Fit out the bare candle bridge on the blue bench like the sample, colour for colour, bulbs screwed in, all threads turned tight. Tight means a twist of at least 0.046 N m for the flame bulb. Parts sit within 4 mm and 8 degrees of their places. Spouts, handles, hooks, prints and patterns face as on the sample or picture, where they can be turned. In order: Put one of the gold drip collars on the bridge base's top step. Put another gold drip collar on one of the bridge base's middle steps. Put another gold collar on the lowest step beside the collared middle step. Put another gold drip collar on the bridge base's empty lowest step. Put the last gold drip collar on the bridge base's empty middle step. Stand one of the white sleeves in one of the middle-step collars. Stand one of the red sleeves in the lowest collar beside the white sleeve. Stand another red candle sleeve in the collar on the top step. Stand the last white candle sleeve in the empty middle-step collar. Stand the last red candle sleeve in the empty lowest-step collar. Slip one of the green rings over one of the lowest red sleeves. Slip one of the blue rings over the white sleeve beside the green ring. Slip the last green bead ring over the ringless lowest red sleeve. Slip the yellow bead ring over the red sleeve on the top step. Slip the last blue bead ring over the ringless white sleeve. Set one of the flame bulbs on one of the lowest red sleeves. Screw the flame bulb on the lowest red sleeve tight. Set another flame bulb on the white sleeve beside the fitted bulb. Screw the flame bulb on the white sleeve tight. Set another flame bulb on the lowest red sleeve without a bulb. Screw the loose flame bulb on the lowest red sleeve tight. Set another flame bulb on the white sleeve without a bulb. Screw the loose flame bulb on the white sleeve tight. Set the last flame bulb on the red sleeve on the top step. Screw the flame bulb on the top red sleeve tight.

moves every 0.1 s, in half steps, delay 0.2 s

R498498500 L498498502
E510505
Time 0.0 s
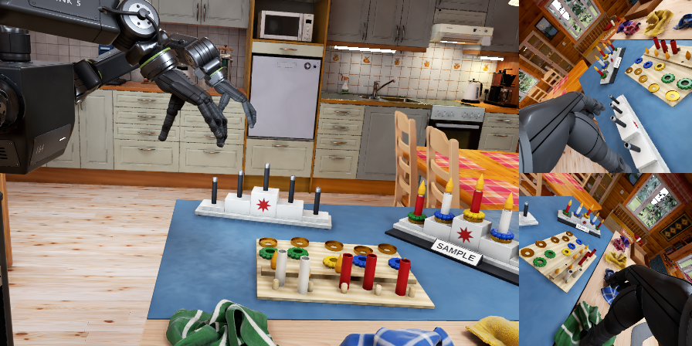C515 R471538439500600500600500498081t513490603i518589604m503590605r489590602l476588586e383489400 L484550555500600500400500501081t513510603i518411604m503410605r489410602l476412586e414504616

E535516
R498500502 E568531
E599545
E618554
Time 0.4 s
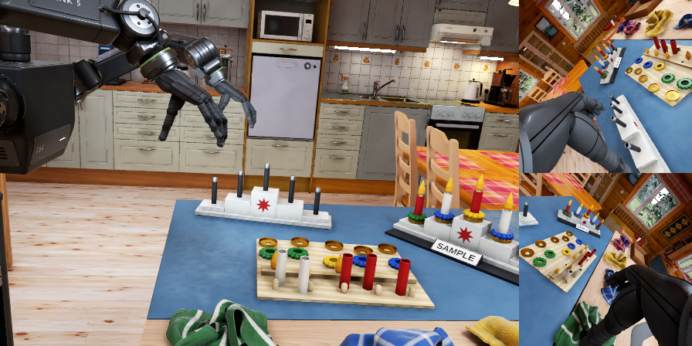C515 R471538439500600500600500498081t513490603i518589604m503590605r489590602l476588586e383489400 L484550555500600500400500501081t513510603i518411604m503410605r489410602l476412586e414504616

E618554
E600546
R497498500 E566530
hold
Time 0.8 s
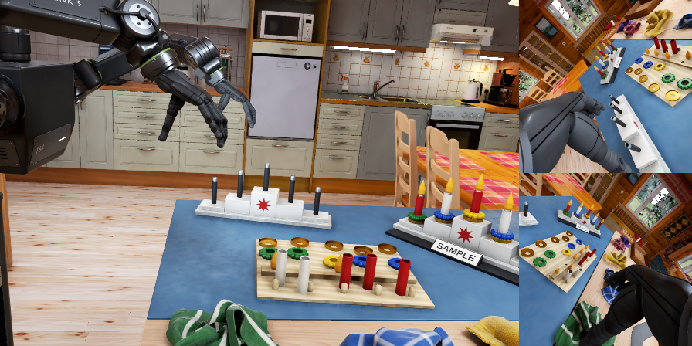C515 R471539439500600500600500498081t513490603i518589604m503590605r489590602l476588586e383489400 L484550555500600500400500501081t513510603i518411604m503410605r489410602l476412586e414504616

L497500500
hold
hold
hold
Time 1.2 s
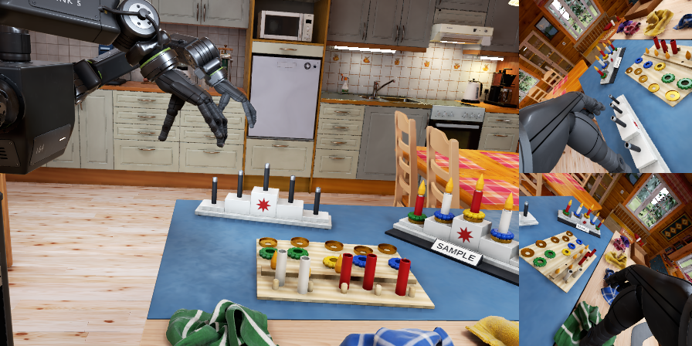C515 R471538439500600500600500498081t513490603i518589604m503590605r489590602l476588586e383489400 L484550555500600500400500501081t513510603i518411604m503410605r489410602l476412586e414504616

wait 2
R497492500 L498492501
R497484500e503484500 L498482501e502484499
R497476500e503476500 L497476500e502478499
L497480500e502478499
hold
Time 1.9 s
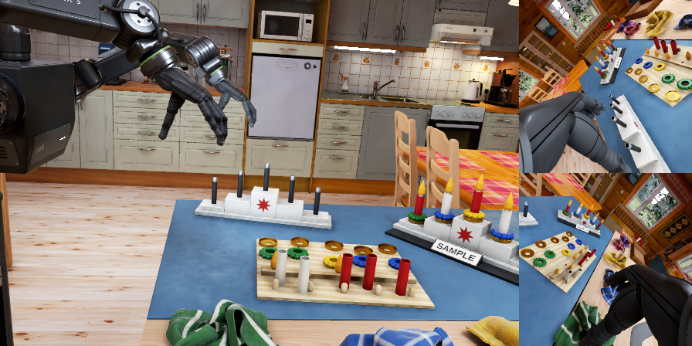C515 R471537439500600500600500498081t513490603i518589604m503590605r489590602l476588586e383487400 L484548555500600500400500501081t513510603i518411604m503410605r489410602l476412586e414502616

hold
R498496501
hold
hold
hold
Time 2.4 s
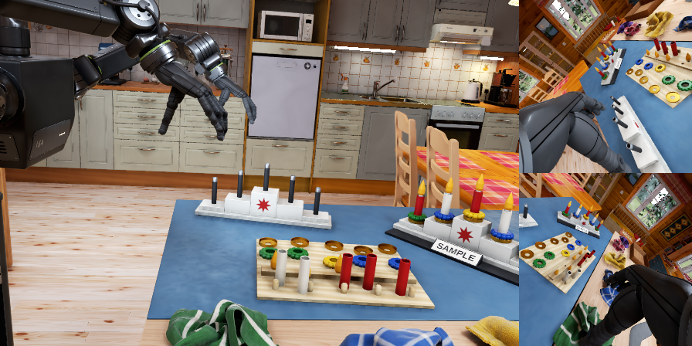C515 R471536439500600500600500498081t513490603i518589604m503590605r489590602l476588586e383486400 L484547555500600500400500501081t513510603i518411604m503410605r489410602l476412586e414501616

hold
B500502498
B499505494
B497510488
B496515482
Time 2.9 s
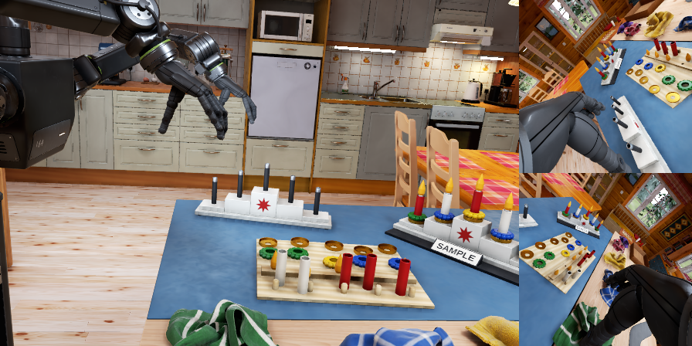C515 R471535439500600500600500498081t513490603i518589604m503590605r489590602l476588586e383486400 L484547555500600500400500501081t513510603i518411604m503410605r489410602l476412586e415501616

B495520477
R497498505 B494525472
B493529467
B492534461
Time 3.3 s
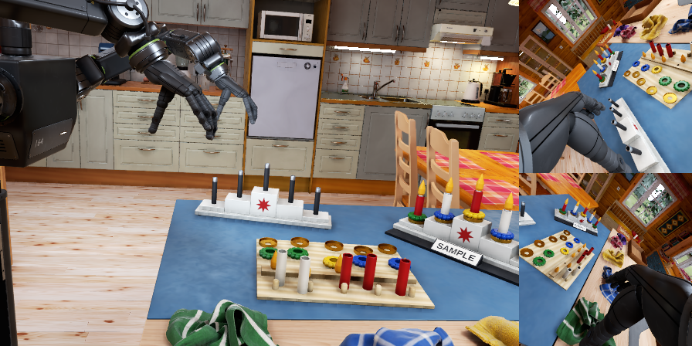C515 R466535439500600500600500493081t513490603i518589604m503590605r489590602l476588586e376486404 L485547554500600500400500506081t513510603i518411604m503410605r489410602l476412586e418501619

B492538456
B491542452
B490545448
B489549443
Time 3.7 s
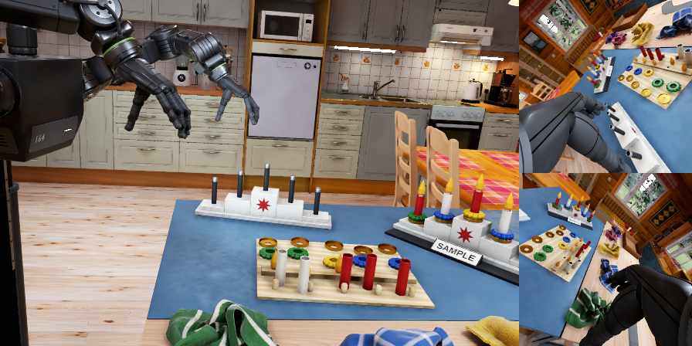C515 R454536440500600500598500482081t513490603i518589604m503590605r489590602l476588586e361486416 L486547552500600500402500518081t513510603i518411604m503410605r489410602l476412586e427501624

B489553438
B489557435
B488560432
B488562429
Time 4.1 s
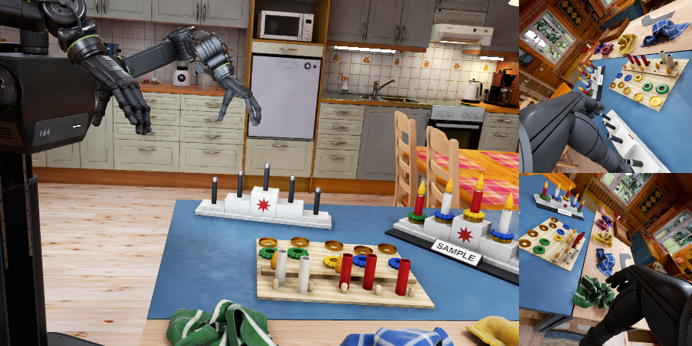C515 R437535445500600500594500466081t513490603i518589604m503590605r489590602l476588586e341486436 L487547550500600500406500534081t513510603i518411604m503410605r489410602l476412586e441501631

B487564425
B487567423
B487569420
B487571418
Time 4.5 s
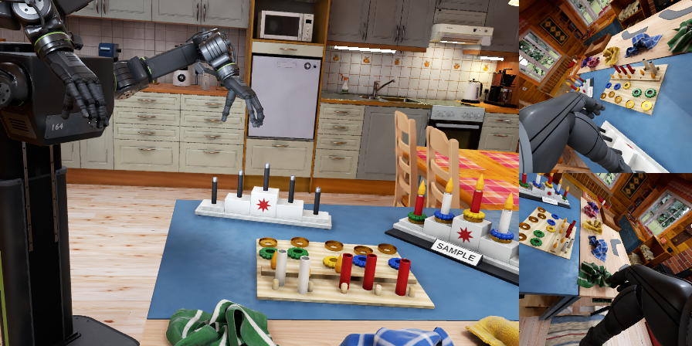C515 R418535454500600500585500447081t513490603i518589604m503590605r489590602l476588586e322486466 L488547547500600500415500553081t513510603i518411604m503410605r489410602l476412586e460501635

B486573417
B486574416
B486574415
B486575414
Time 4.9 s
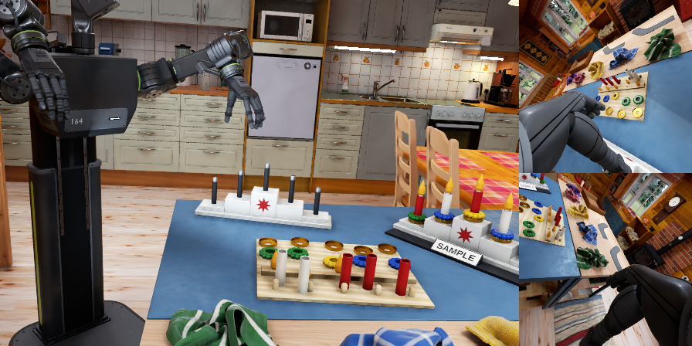C515 R396535472500600500567500426081t513490603i518589604m503590605r489590602l476588586e306486515 L489547542500600500433500574081t513510603i518411604m503410605r489410602l476412586e489501634

B486575414
B487575414
B487574414
B486574415
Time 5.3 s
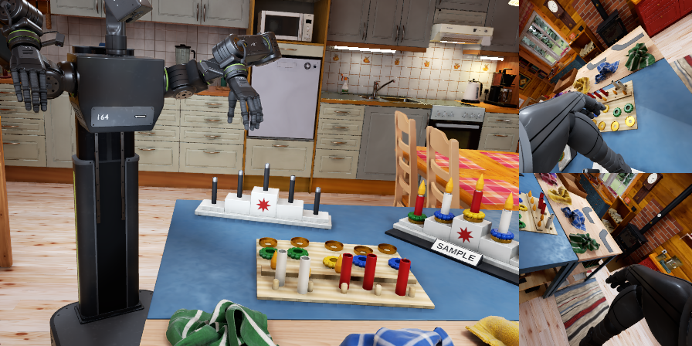C515 R382535491500600500549500413081t513490603i518589604m503590605r489590602l476588586e304486547 L488547538500600500451500587081t513510603i518411604m503410605r489410602l476412586e506501629

B486573416
B487572418
B487570420
B487567423
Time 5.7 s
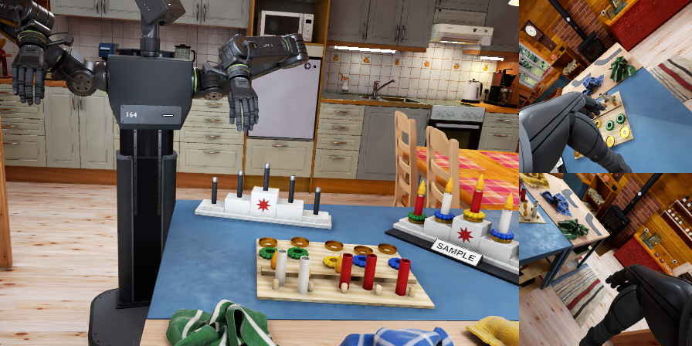C515 R372535516500600500525500403081t513490603i518589604m503590605r489590602l476588586e310486590 L487547534500600500474500597081t513510603i518411604m503410605r489410602l476412586e527501618

B487565425
B488563427
B488560430
B488557434
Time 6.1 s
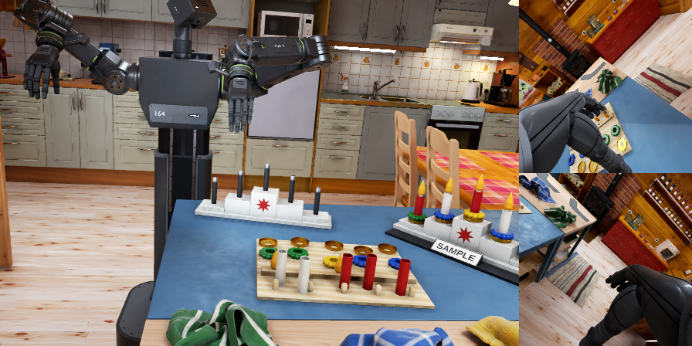C515 R368535542500600500499500400081t513490603i518589604m503590605r489590602l476588586e330486633 L484547531500600500500500600081t513510603i518411604m503410605r489410602l476412586e546501599

B489554439
B489550442
B490546446
B491543451
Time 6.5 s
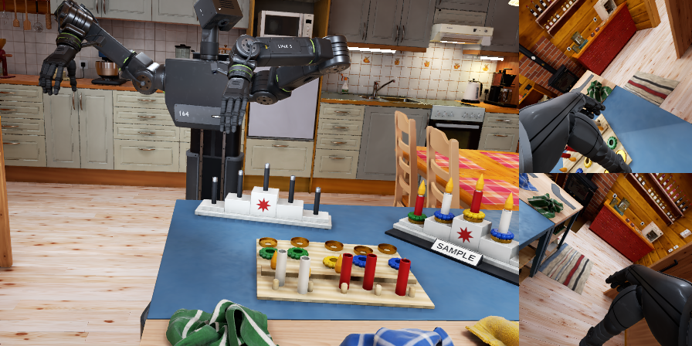C515 R370535560500600500482500402081t513490603i518589604m503590605r489590602l476588586e345486653 L482547529500600500517500599081t513510603i518411604m503410605r489410602l476412586e553501588

B492539456
B492534460
B493530465
B494526470
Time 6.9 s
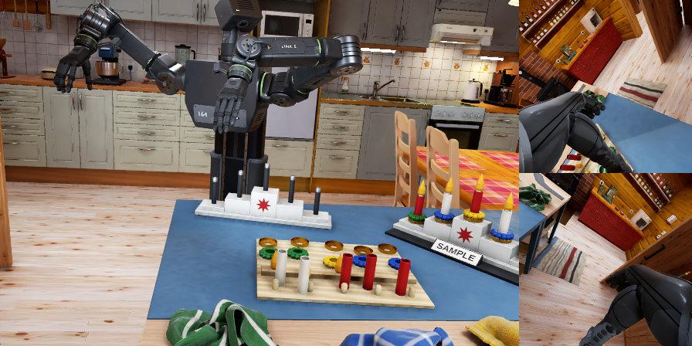C515 R374535576500600500466500406081t513490603i518589604m503590605r489590602l476588586e367486674 L480547527500600500533500594081t513510603i518411604m503410605r489410602l476412586e560501572

B495521476
B496516481
B497511487
B498507492
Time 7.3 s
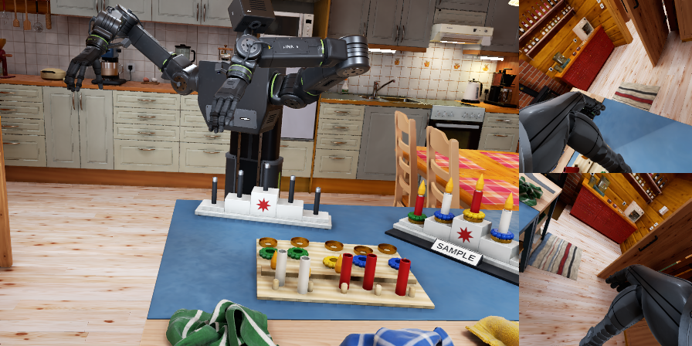C515 R377535584500600500459500409081t513490603i518589604m503590605r489590602l476588586e375486680 L478547526500600500540500592081t513510603i518411604m503410605r489410602l476412586e562501567

hold
hold
hold
hold
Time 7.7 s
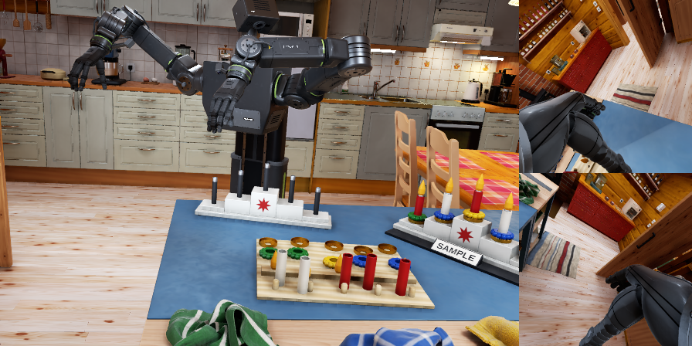C515 R378535586500600500457500410081t513490603i518589604m503590605r489590602l476588586e379486683 L478547526500600500543500590081t513510603i518411604m503410605r489410602l476412586e562501564

Li499500500m500508500r500503501
Li497500500m500529494r500520500l501510505
Li496500500m501547476r501549484l504536503
Li496500500m502543464r502552463l506554484
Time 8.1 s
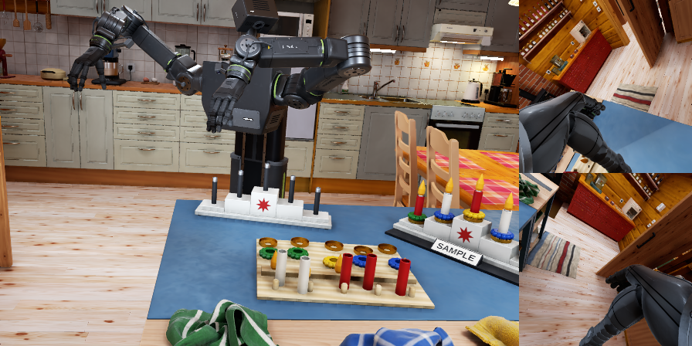C515 R378535586500600500457500410081t513490603i518589604m503590605r489590602l476588586e379486683 L478547526500600500543500590081t513510603i517411604m503415605r489411603l476412586e562501564

Lm502525466r502535457l505544462
hold
Ll501503479
Lm500501495l500499493
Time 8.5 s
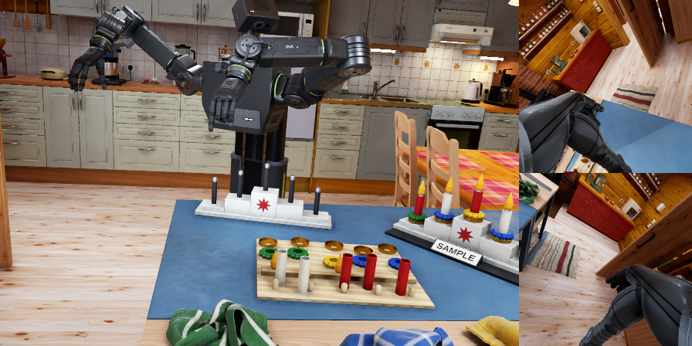C515 R378535586500600500457500410081t513490603i518589604m503590605r489590602l476588586e379486683 L478547526500600500543500590061t513510603i513412604m505462569r491466565l482468564e562501564

L504502500t500497501i500504501r500500496l500499496
L514514496501504503500t500491501i500510501
L526532489503508504500t500489501i500512501
L541556484505516507500t500488500i500509499
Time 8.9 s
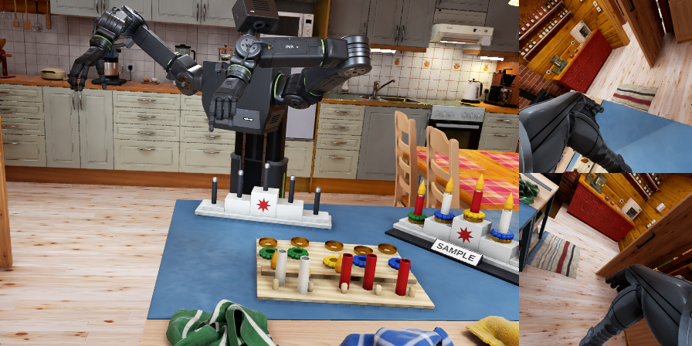C515 R378535586500600500457500410081t513490603i518589604m503590605r489590602l476588586e379486683 L478547526500600500543500590057t513509604i513415605m505464563r492467557l482467551e563501564

L552578476506522510500t500492501i500503501
L562596470507532515500t500499500i500499500
L567606468511538517500t500496500i500503500
L567608468515542519500t501478498i501522497m500500498r500499498l500500499e561576517
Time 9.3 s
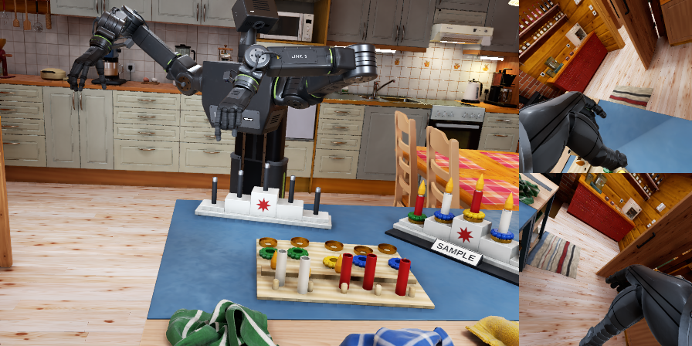C515 R378535586500600500457500410081t513490603i518589604m503590605r489590602l476588586e379486683 L483556523496600503550499586040t513497605i513425606m505464562r492467556l482467550e571510565

L565602469516544520500t502460491i503538490m500500497r500500497l500500498e544564515
L559598471516544520500t500502500i500497500m500500501r500499500l500501500
L557594470516544520500t499516501i499482502m500500502r500500501l500500501
L558598468517546519500m500500502
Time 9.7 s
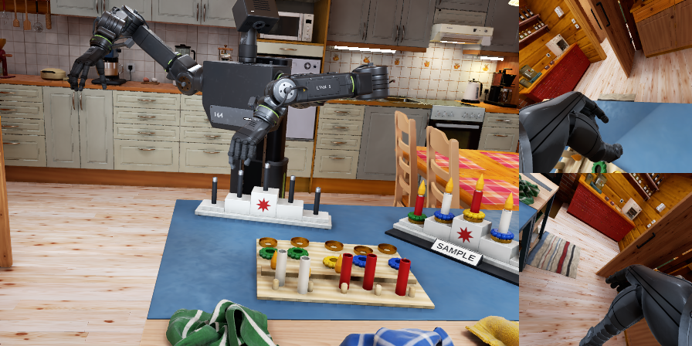C515 R378535586500600500457500410081t513490603i518589604m503590605r489590602l476588586e379486683 L492571519489599512567498575012t513479604i513444604m505464561r492466554l482467549e578519567

L558602468518544517500i500489500
L558606468517542514500
L555602471516536513500
L549592477512530511500t500501500
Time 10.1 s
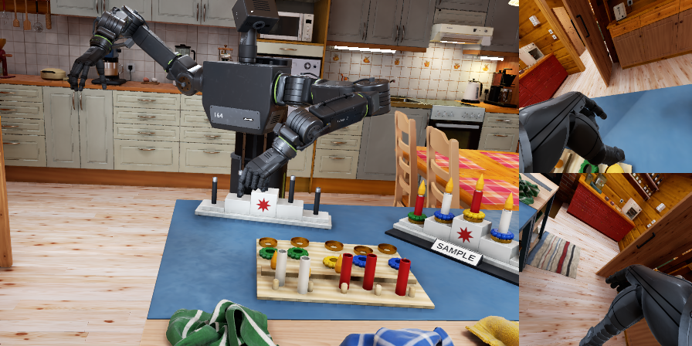C515 R378535586500600500457500410081t513490603i518589604m503590605r489590602l476588586e379486683 L502588514484595527584498554036t512494605i513427606m505464562r492466555l482467550e578531566

L539578483507522508500
L529558489504516505500
L517542493504510502500
L511524497
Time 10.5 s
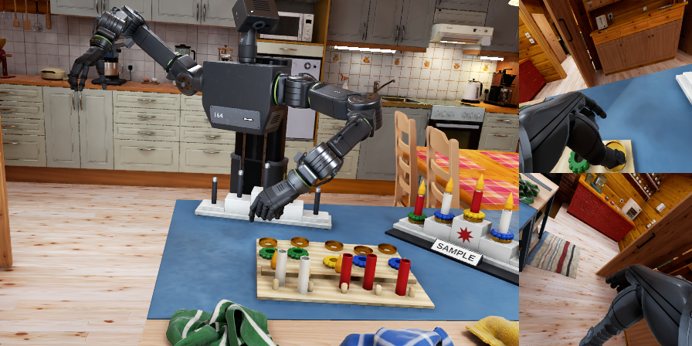C515 R378535586500600500457500410081t513490603i518589604m503590605r489590602l476588586e379486683 L509601511484592536591500541038t512495605i513426606m505464562r492466555l482467550e574538563

hold
hold
hold
hold
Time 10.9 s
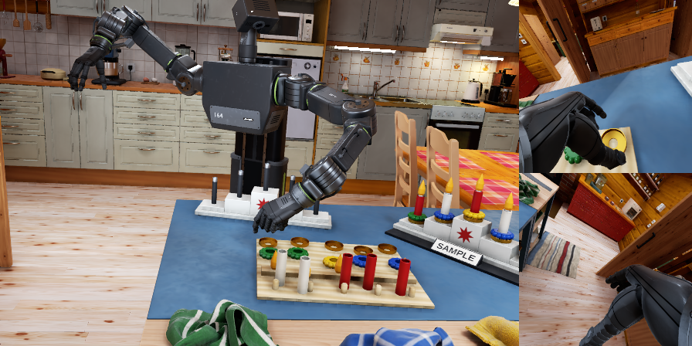C515 R378535586500600500457500410081t513490603i518589604m503590605r489590602l476588586e379486683 L511607509485591538593500537038t512495605i513426606m505464562r492466555l482467550e571542562

hold
hold
L501496503
Le496492498
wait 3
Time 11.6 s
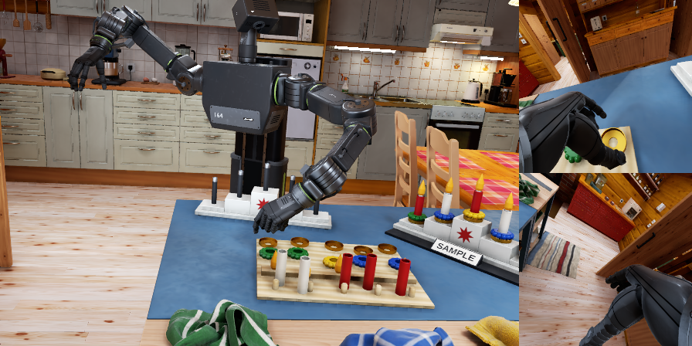C515 R378535586500600500457500410081t513490603i518589604m503590605r489590602l476588586e379486683 L511607509485591538593500537038t512495605i513426606m505464562r492466555l482467550e571542562

L499498502
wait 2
L499506502
L500518500
L501530498
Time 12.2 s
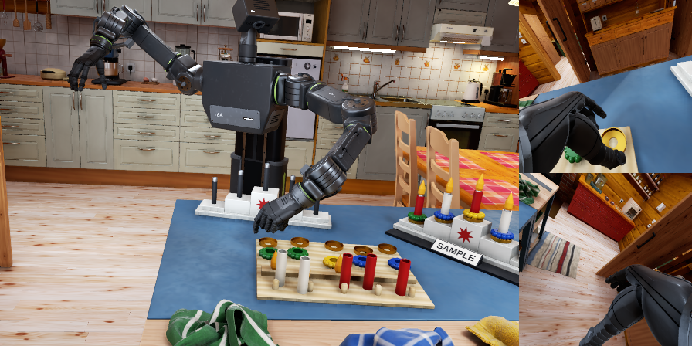C515 R378535586500600500457500410081t513490603i518589604m503590605r489590602l476588586e379486683 L511607509485591538593500537038t512495605i513426606m505464562r492466555l482467550e571541562

L500538500
L502538501
L501532503
L501522503e493522501
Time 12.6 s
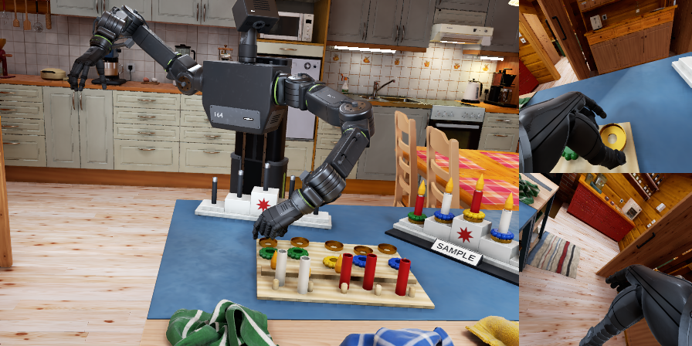C515 R378535586500600500457500410081t513490603i518589604m503590605r489590602l476588586e379486683 L511612509485591538593500537038t512495605i513426606m505464562r492466555l482467550e569544561

hold
hold
hold
hold
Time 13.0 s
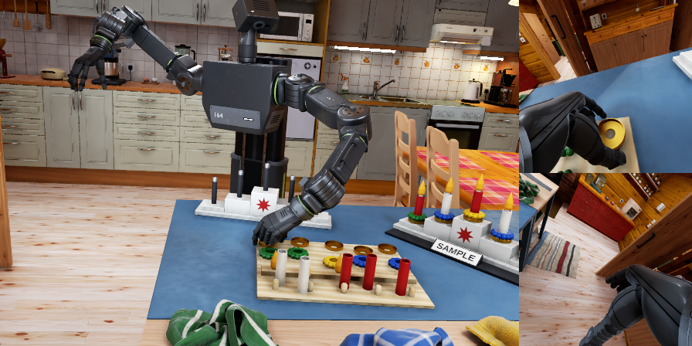C515 R378535586500600500457500410081t513490603i518589604m503590605r489590602l476588586e379486683 L511614509485591538593500537038t513496605i513426606m505464562r492466555l482467550e568546561

hold
Lt500497500i500503500
Lt500491500i500508500
Lt500489500i500511500
Lt500489500i500509500
Li500499500
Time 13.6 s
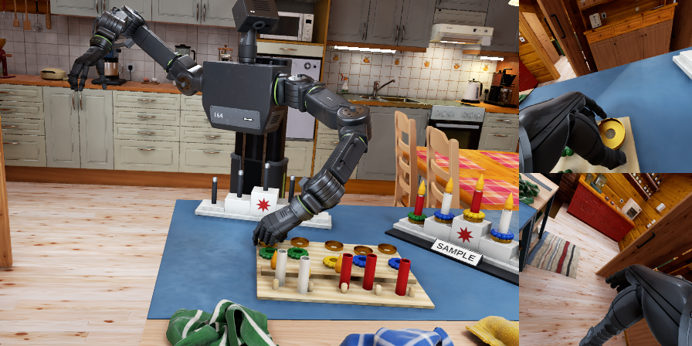C515 R378535586500600500457500410081t513490603i518589604m503590605r489590602l476588586e379486683 L511614509485591538593499537037t513495605i513429606m505464562r492466555l482467550e568547561

Lt499498500i500500499
Lt499497500i500504500m500500499l501500499
Lt500492499i501511499m500500497r500500497l501500498
L502498505t499494499i500509499
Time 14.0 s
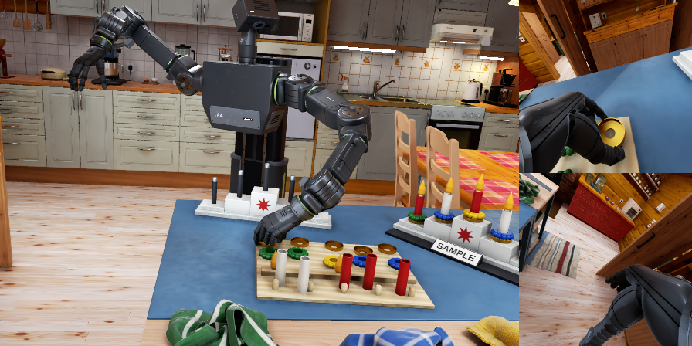C515 R378535586500600500457500410081t513490603i518589604m503590605r489590602l476588586e379486683 L511614509485591538593499537031t514491605i513431605m505464562r492466555l482467550e568547561

L501486510m500500497l500500498
L503468520t499496500m500500497r500500498l500500498
L500446538t500491499i501510499r500500498
L498428558t501490499m500500497r500500498l501500498
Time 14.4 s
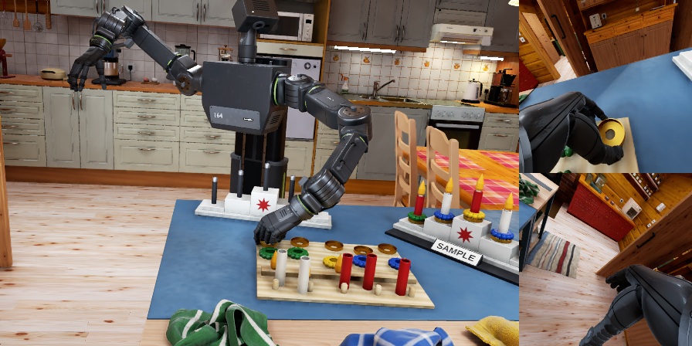C515 R378535586500600500457500410081t513490603i518589604m503590605r489590602l476588586e379486683 L511613510485591538593500537028t513490604i512434605m505464559r492466552l482467548e570546562

L498414579
L498402592t501490499m500500497r500500498l500499498
L496396598
L496394603
